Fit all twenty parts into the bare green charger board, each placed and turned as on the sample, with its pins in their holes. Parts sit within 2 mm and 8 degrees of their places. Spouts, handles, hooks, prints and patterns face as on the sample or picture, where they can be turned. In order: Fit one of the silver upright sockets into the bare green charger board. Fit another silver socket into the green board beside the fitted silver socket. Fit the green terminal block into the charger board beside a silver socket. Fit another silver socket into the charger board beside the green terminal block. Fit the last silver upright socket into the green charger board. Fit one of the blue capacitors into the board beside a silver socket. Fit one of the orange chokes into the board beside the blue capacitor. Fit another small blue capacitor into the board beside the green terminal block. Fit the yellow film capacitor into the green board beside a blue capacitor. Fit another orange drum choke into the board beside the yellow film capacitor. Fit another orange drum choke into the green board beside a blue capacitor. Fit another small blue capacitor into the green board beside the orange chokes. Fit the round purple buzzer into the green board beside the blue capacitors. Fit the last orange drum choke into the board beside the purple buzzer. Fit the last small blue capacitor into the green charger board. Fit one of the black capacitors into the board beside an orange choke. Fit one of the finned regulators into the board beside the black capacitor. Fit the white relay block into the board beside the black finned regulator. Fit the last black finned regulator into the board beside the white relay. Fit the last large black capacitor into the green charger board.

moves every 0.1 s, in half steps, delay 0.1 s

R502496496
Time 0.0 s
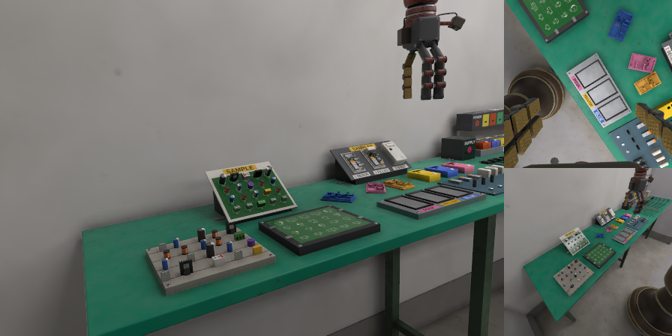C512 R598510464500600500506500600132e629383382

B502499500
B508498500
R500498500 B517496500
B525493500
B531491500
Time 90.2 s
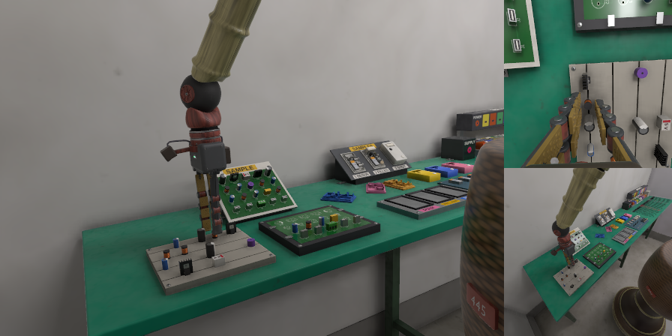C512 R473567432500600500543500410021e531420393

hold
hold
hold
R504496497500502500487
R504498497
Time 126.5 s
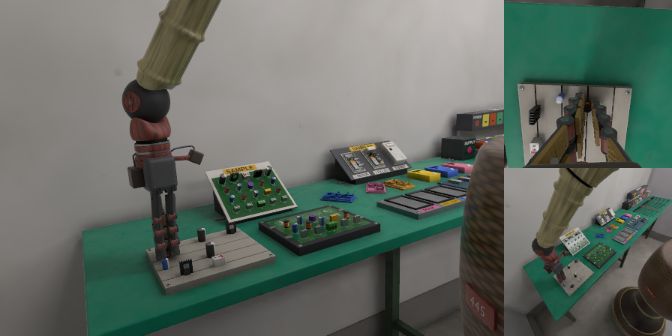C512 R451568410500600500448500586009e520425380

R530452511
R556458523500498500500
R582472533501494498500
R596486540501494498500
R598494541498496499500
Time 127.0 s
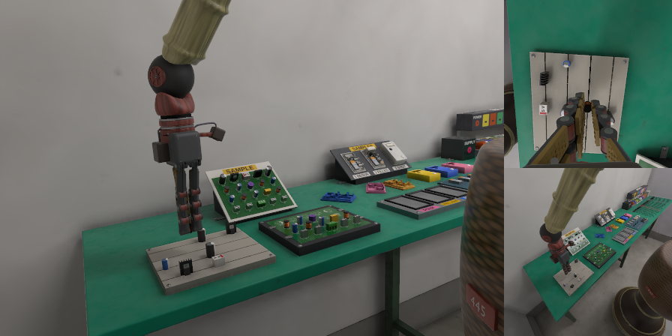C512 R465558416500600501446499584009e529414381

R598496541498496499500
R596496540501494498500
R597496539501494498500
R599496540501494498500
R598496541501494498500
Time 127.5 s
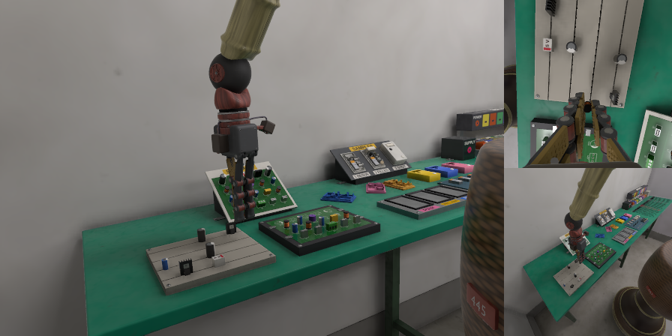C512 R491558428500600499442500582009e542407388

R598496541
R599498540501496498500
R599498540501494498500
R596496540503494499500
R596500540501494498500
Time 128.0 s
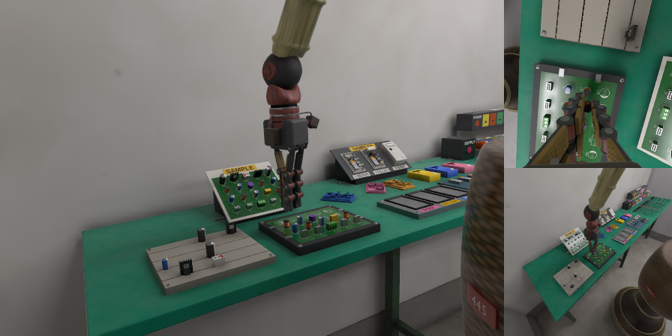C512 R518558439500600500438500579009e556402396

R587508536501496498500
R573516529501496498500
R547524518
R523528507
R509522500
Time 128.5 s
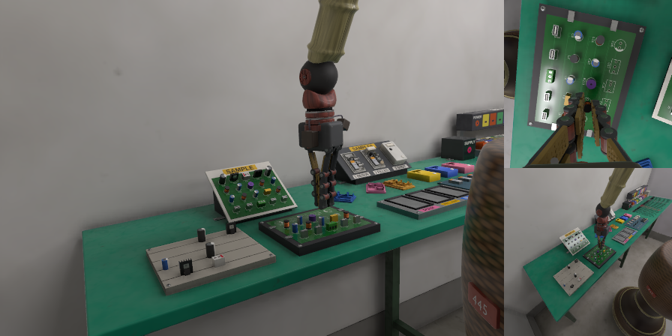C512 R536563448500600500436500577009e565403403

R503512499
R500502500502500501500
hold
hold
hold
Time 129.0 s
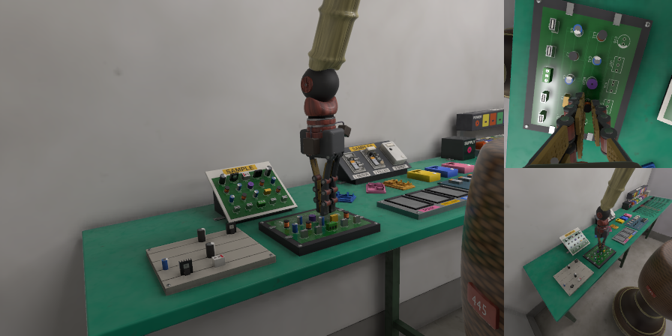C512 R536566448500600500436500577009e565406405

R502500496
R504502497
R504504497
R501504498
R501506498
R501508498
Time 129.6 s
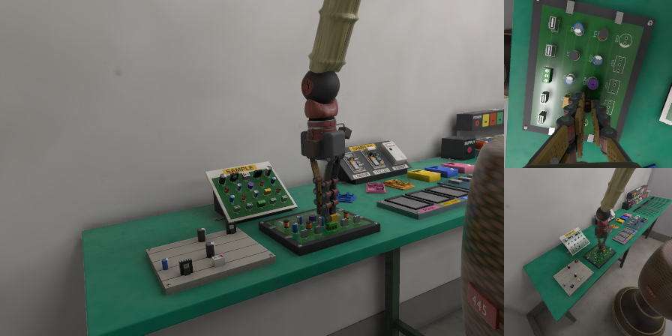C512 R536567448500600500436500577009e564406405

R501498498
hold
hold
hold
hold
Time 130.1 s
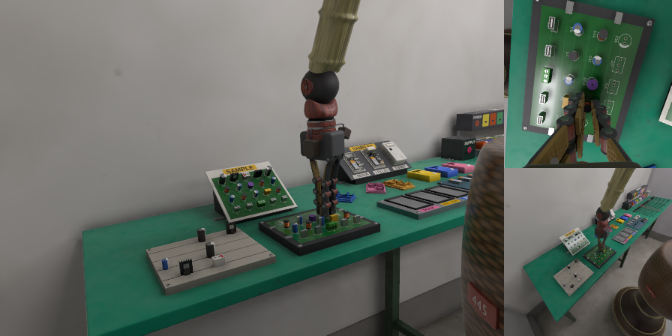C512 R536567448500600500436500577009e564406405

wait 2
R504496497500520500500
R503494499500554500500
R501496498500554500500
R501500498500528500500
R501504498
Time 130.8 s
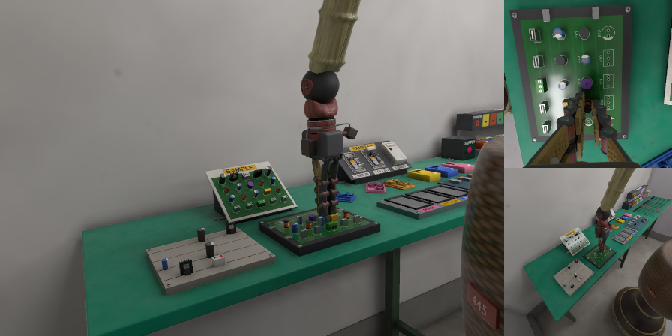C512 R536567448500600500459500591009e564406405

R503506499
hold
R501500498
hold
hold
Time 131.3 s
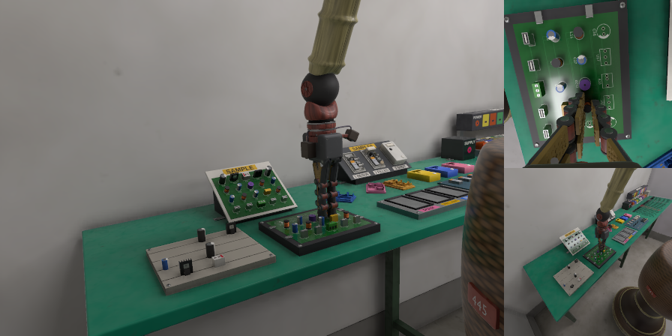C512 R536568448501600500462500593009e564407406

R501496498
hold
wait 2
R503496499500500500506
hold
hold
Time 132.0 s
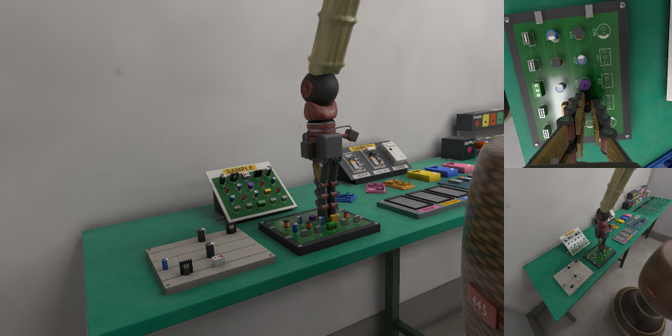C512 R536568448501600500462501592009e564407406

hold
hold
hold
R502486496
R502472496
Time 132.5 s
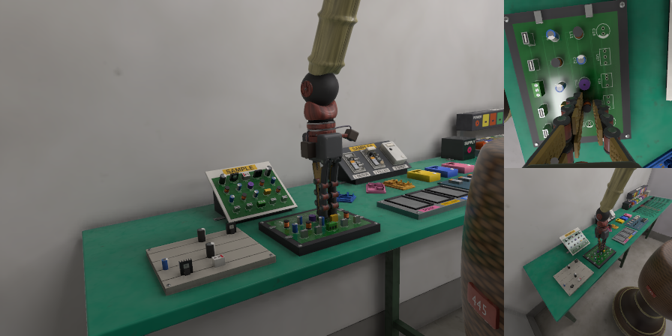C512 R536568448501600500462501592015e564407406

R501454498
R496444494502500501506
R477448484
R453466468
R429482458
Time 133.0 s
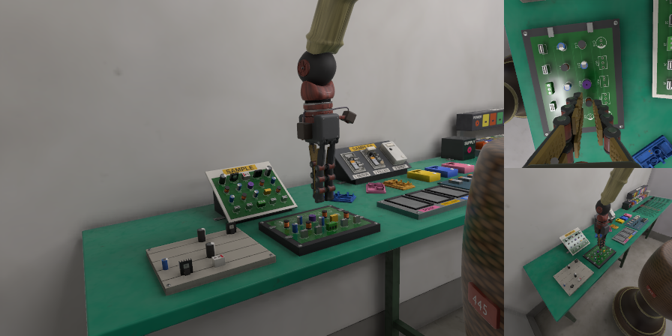C512 R533557446500600501462499593016e566400400

R415490451
R412494448
R413496446499502502500
R414498444
R413498446
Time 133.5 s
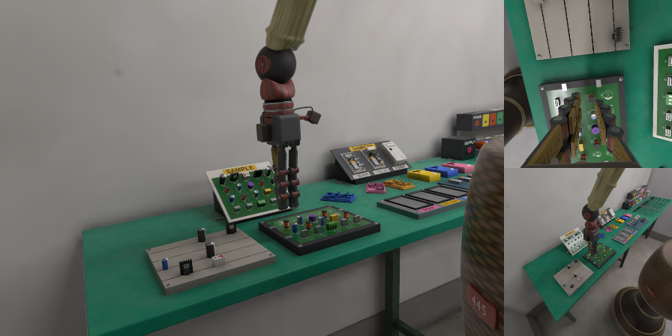C512 R510555432501600501463500593021e555400392

R411498445
R410496447499502502500
R410496447
R413498446
R413498446
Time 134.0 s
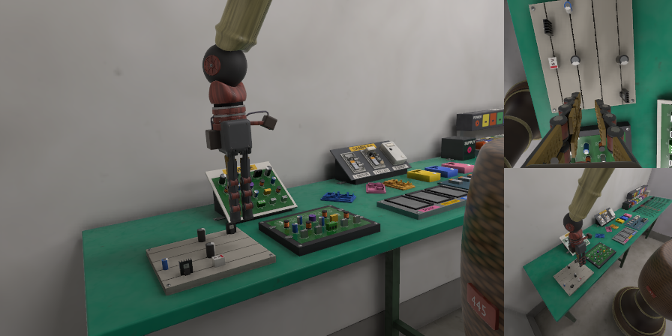C512 R485555418501600501464500593021e542404383

R410496447499502502500
R411500445
R415504447
R425516454
R438526463
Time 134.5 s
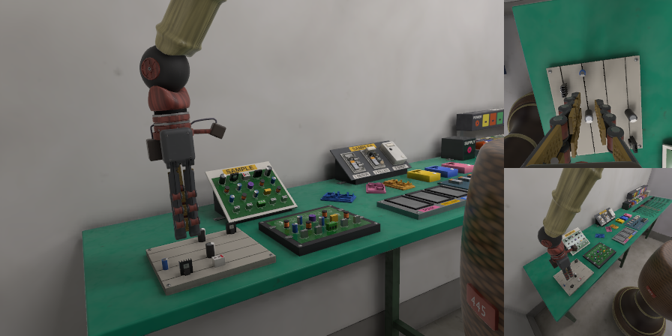C512 R461557404501600501465500593021e529411376

R462532477
R484530488
R495520496
R501510498
R503504499499502502500
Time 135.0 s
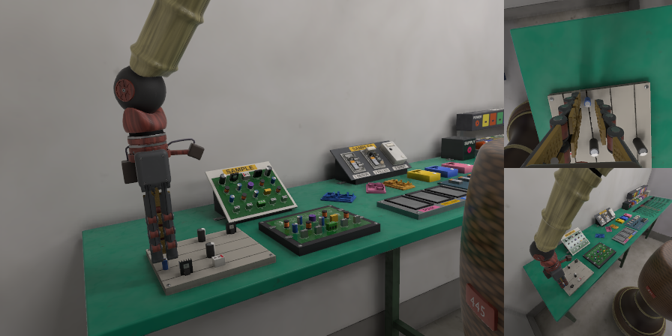C512 R453564399501600500464500593021e522419373

hold
hold
hold
R503504499
R503512499
R503516499
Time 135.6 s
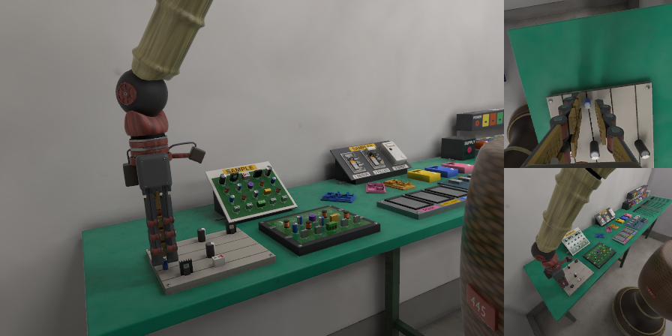C512 R453566399500600500465500594021e522420374

R501512498
R501504498
hold
R503496499500500500487
R503498499
hold
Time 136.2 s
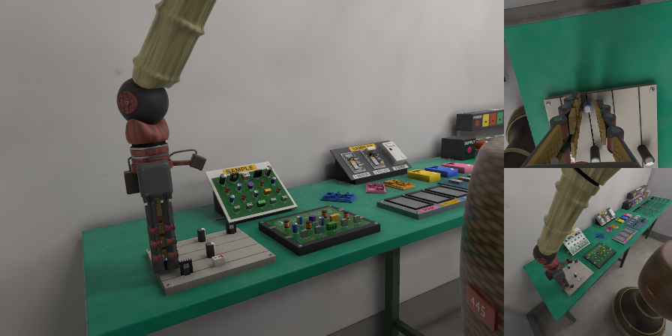C512 R453569399500600500465500594021e521422374

R501498498
hold
hold
hold
hold
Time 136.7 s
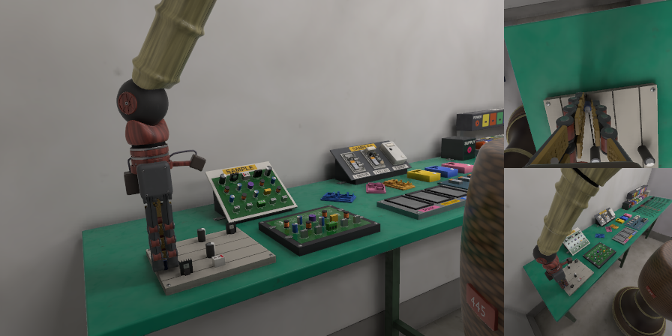C512 R453569399501600500465500594009e520423374

R503496499502500501497
hold
hold
hold
hold
hold
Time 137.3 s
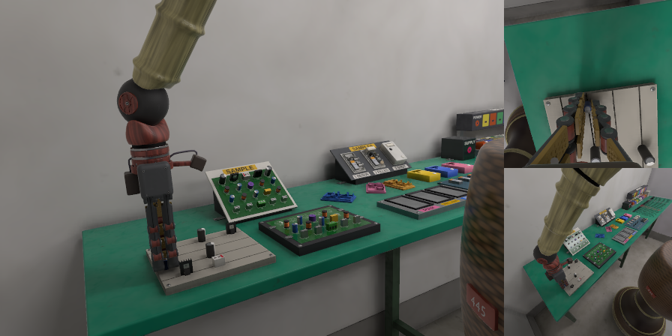C512 R453569399500600500465500594009e520422374

hold
R501484498
R504470500
R518454509
R539448519498498499500
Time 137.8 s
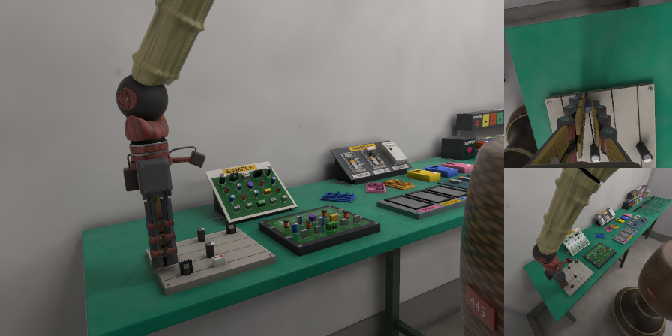C512 R453566399500600501465499594009e522420374

R564456534
R583474545
R592488549500498500500
R592494552
R591496551
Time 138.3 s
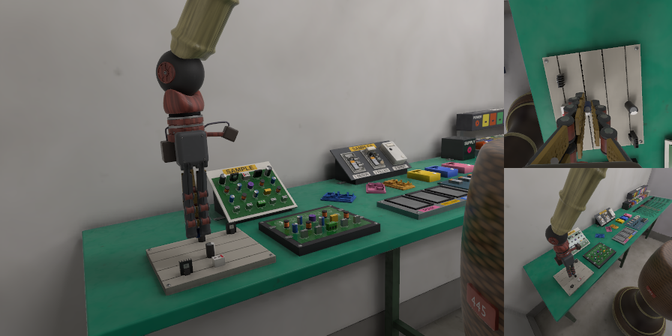C512 R471558409500600500464500593009e533409379

R592498549
R592498549501498498500
R592496549
R592496549
R594496549501498498500
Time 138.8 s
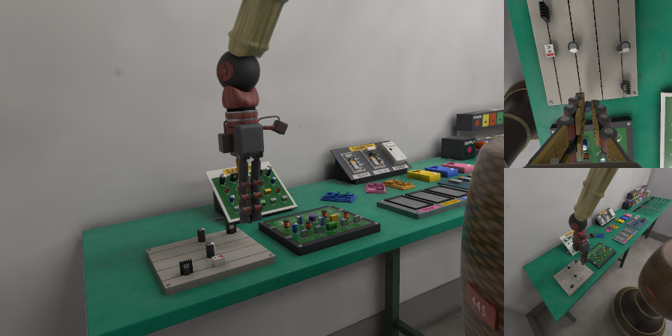C512 R495558423500600499463500593009e546404387

R592496549
R592498549
R592496549
R592496549503498499500
R592498549
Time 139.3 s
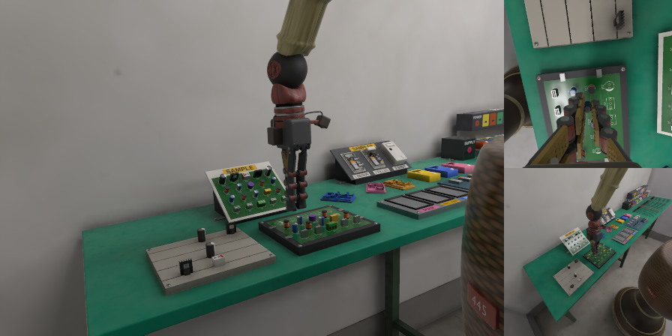C512 R520558437500600499462501592009e558401395

R590502549501498498500
R581508544
R566516537
R542524523
R522528511
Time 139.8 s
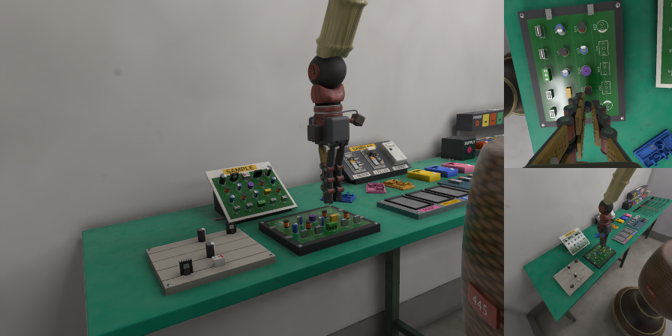C512 R542560450499600499461500592009e570401404

R506522501
R503512499
R501502498
hold
hold
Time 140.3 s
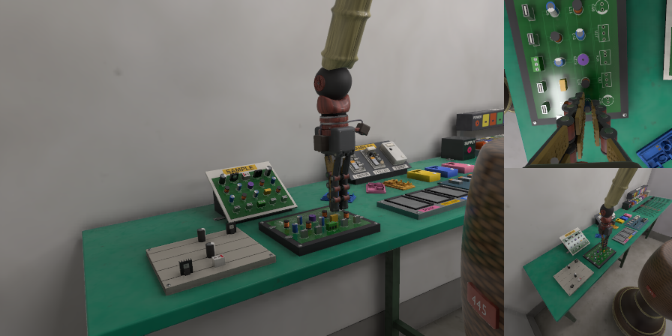C512 R544566452500600500461500592009e569405407

R501498498500498500500
R501502498
R501504498
R501504498
R501504498
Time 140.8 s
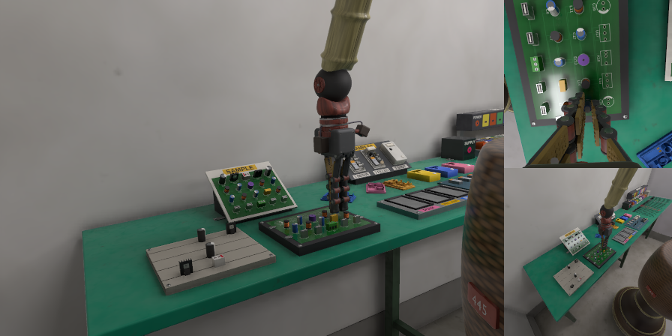C512 R544567452500600500460500592009e569406407

R502506496
R504504497
hold
hold
R501500498500500500506
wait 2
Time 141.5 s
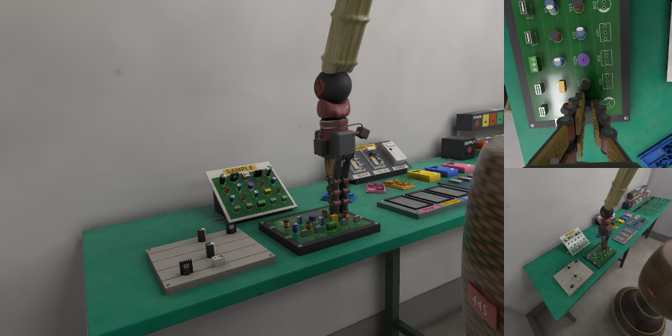C512 R544568452500600500460500592009e569407408

hold
hold
hold
hold
hold
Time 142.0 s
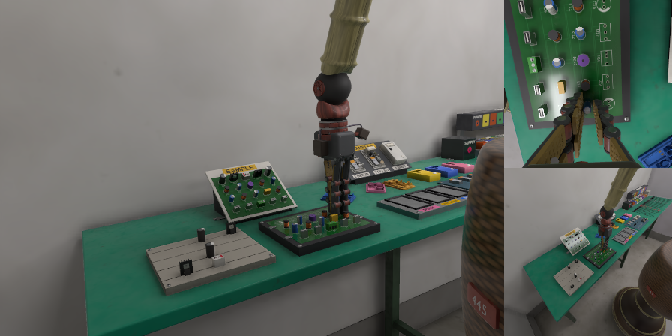C512 R544568452500600500460500592015e569407408

R503484499
R501470498
R495454496
R487448491500498500511
R458456486
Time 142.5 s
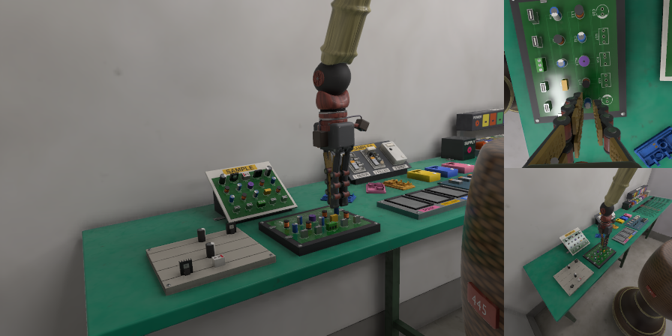C512 R543562451500600500460500592015e570403405

R430472479500496500500
R410488474500494500500
R401494471500494500500
R400496468
R400496467499496502500
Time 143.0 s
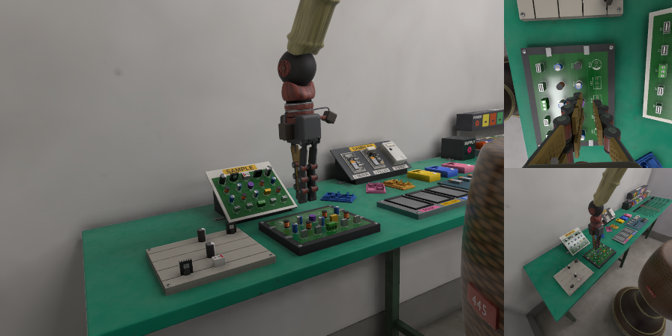C512 R521557445501600501456500590016e561401399

R400496468499494502500
R400496468499494502500
R400498468499494502500
R400498468499494502500
R399498470501494503500
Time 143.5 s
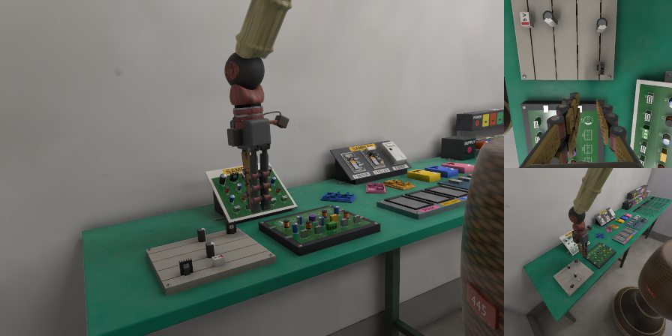C512 R494557437501600500452501587026e546407394

R403500470501494503500
R411504472
R423510475499496502500
R444516482
R466520488
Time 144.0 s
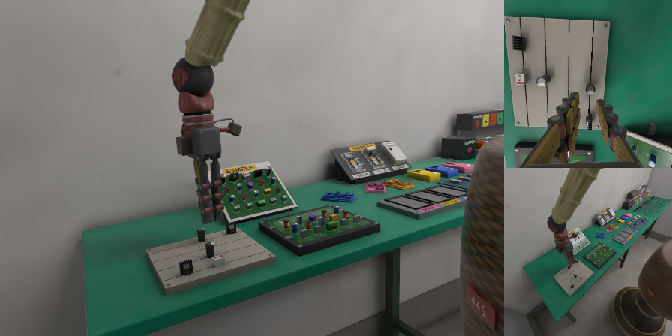C512 R469559430501600500448500585026e533415390

R487516496
R496508498
R501502498
hold
hold
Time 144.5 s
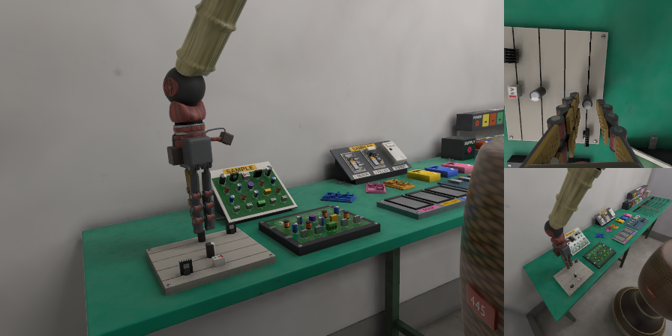C512 R466563429501600500448500585026e529419390

R502506496500496500500
R504514497
R504518497500498500500
R501514498
R501508498
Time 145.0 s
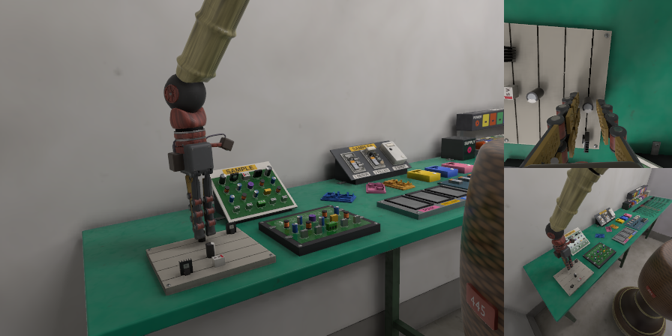C512 R466567429501600500446501584026e528421390

hold
hold
R504496497500498500485
hold
hold
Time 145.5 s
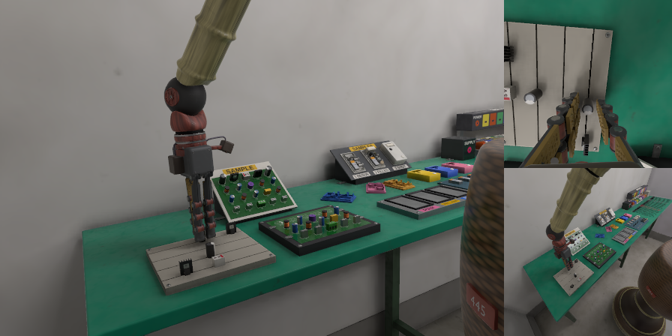C512 R466568429501600500445501584026e528422390

hold
hold
hold
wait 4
R501486498
R504472500
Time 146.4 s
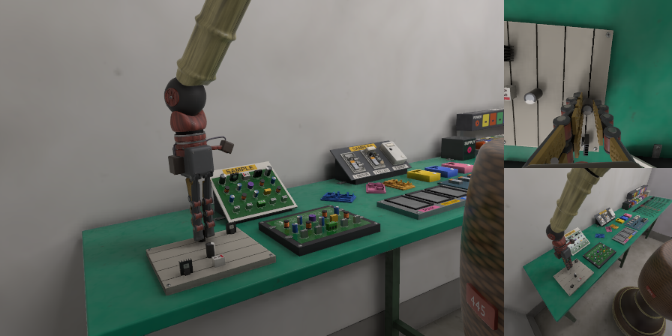C512 R466568429501600500445501584015e528422390

R518454504501502503500
R538448510
R565456518500504500500
R585472526499506497500
R594486531499506497500
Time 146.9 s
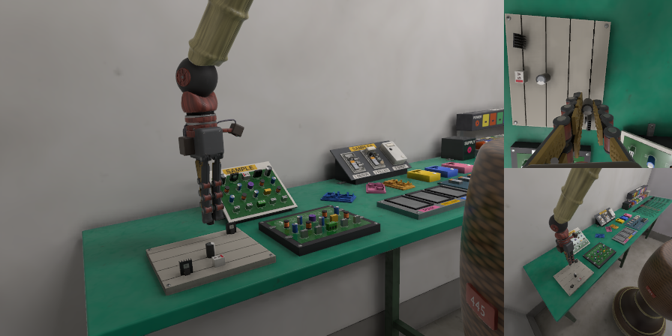C512 R474558431499600500447499585015e535413390

R596494532501506498500
R597500530501506498500
R594500531500506500500
R585506526501506498500
R567514522501504498500
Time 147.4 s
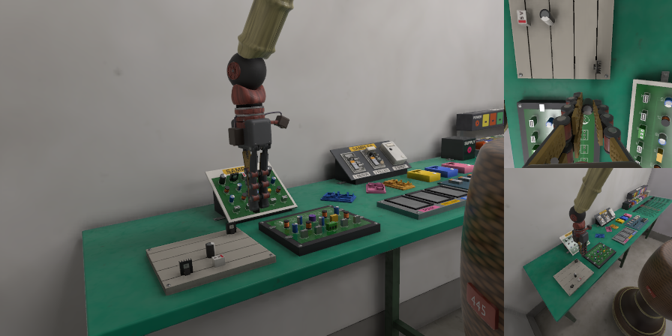C512 R499557440500600500452500587015e548406395

R541524511501502498500
R518528504
R505520498
R501510498
hold
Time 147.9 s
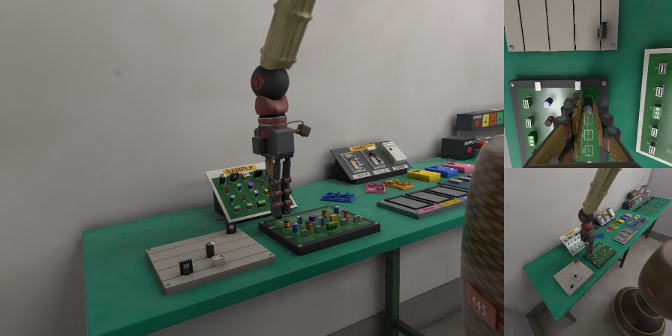C512 R509564444501600500453500588015e551409400

hold
hold
hold
hold
R503500499500502500500
R504502497
